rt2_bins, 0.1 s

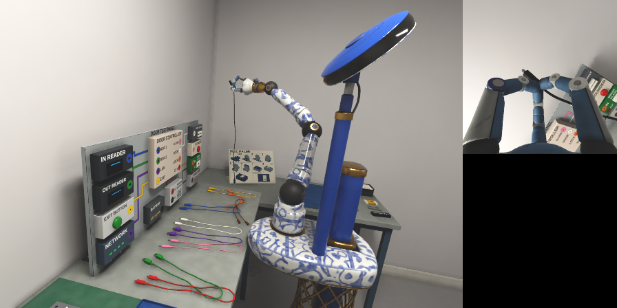R 464 -413 708, 94 -35 0, 0 1 -100, 1, tips 0 -8 130, 8 1 134, -8 1 134. Base. Camera 137 1055 663, 19 -95 -24, -97 -22 8

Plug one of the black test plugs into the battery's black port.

0 128 128 129 128 128 128 233 128 128 128 128 128 128 128 128 128 128 128 128
